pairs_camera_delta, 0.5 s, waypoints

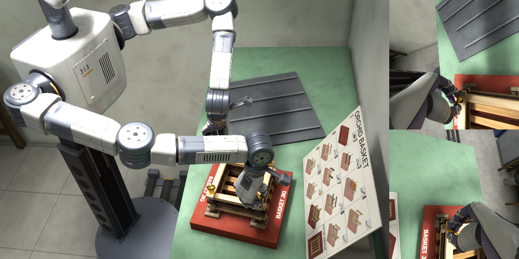R 198 207 1217, 45 36 82, -66 75 3, 6, tips 16 38 123, 23 58 124, 6 59 124, -10 40 63, -21 39 57. L 97 72 1369, 19 94 28, 24 23 -94, 8, tips 15 -35 123, 24 -60 125, 6 -57 123, -10 -40 61, -21 -40 56. Base. Camera 1198, -12 -70 -70

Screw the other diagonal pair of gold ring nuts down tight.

R: position x=-6 y=-1 z=+2 rotation rx=+8.0 ry=+43.8 rz=+43.8 grip=+1 thumb thumb_x=-1 thumb_y=+0 thumb_z=+1 index index_x=+0 index_y=+0 index_z=+1 middle middle_x=+0 middle_y=+1 middle_z=+1 ring ring_x=-1 ring_y=+1 ring_z=-5 little little_x=+0 little_y=+2 little_z=-3 | L: position x=+4 y=-2 z=+4 rotation rx=+7.4 ry=+44.0 rz=+43.5 grip=-8 thumb thumb_x=+2 thumb_y=-5 thumb_z=-1 index index_x=-1 index_y=+5 index_z=-1 middle middle_x=+0 middle_y=-2 middle_z=+1 ring ring_x=+0 ring_y=-1 ring_z=-5 little little_x=+0 little_y=-1 little_z=-3 | base forward=+0 left=+0 turn_left=+0.0
